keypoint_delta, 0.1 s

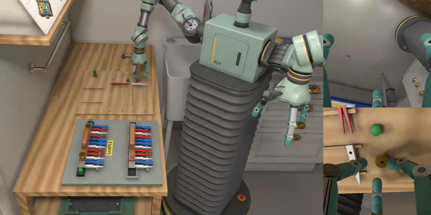R -71 963 1710, 0 100 0, 49 0 87, 37, tips 0 -27 146, 22 14 146, -23 13 146. L 390 558 756, 0 100 0, -81 0 59, 142, tips 0 82 147, 71 -41 147, -71 -41 147. Base. Camera 1818, 4 57 82, 100 -7 0

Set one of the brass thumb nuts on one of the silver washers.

R501507510496500497500500505t500500500i501500500m500500500 L500500500
